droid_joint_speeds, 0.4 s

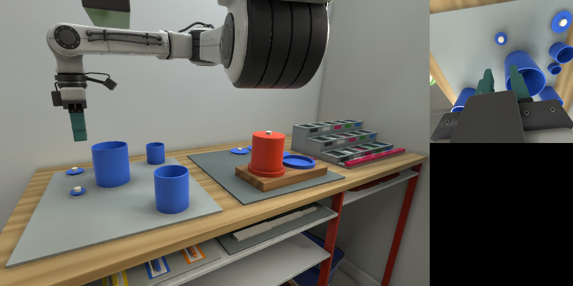R joints 11 97 -90 114 97 -88 4, 723 309 176, 0 -1 -100, 99 15 -1, 32. Torso joints 446. Base. Camera 58 180 316, 90 -34 -26, -35 -94 2

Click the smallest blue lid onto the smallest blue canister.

[-0.17, -0.25, -0.34, -0.15, -0.34, 0.21, 0.03, 0.66, 0.001, 0.000, 0.000, 0.000]
